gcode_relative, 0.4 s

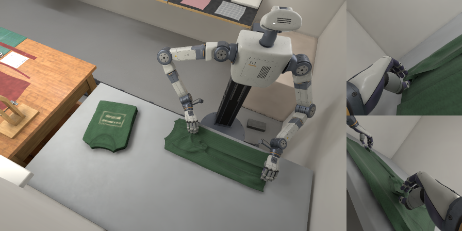R 393 -282 39, 55 26 -79, 72 33 61, 19, tips 15 31 124, 22 64 125, 4 65 126, -13 65 122, -29 68 110. L 605 172 34, 58 -13 -81, -79 18 -59, 17, tips 15 -31 124, 21 -64 126, 3 -62 125, -13 -64 122, -29 -67 110. Base. Camera 1115 -318 1299, -54 -9 -84, -22 98 4

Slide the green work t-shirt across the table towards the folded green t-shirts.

T1 G91 G1 X-6.2 Y-1.8 Z1.7 A-0.4 B-0.6 C0.0 S30.9
T1 M100 (thumb) 0.1 1.5 0.1
T1 M100 (index) -0.5 -1.2 -0.1
T1 M100 (middle) 0.2 -0.1 0.6
T1 M100 (ring) 0.0 1.3 0.0
T2 G91 G1 X-7.0 Y1.7 Z2.0 A0.0 B0.0 C0.0 S30.5
T2 M100 (thumb) 0.3 -1.0 -0.2
T2 M100 (index) 0.1 1.4 -0.9
T2 M100 (middle) 0.1 -1.1 0.9
T2 M100 (ring) -0.5 -3.1 0.3
T2 M100 (little) 0.6 -3.4 -0.6
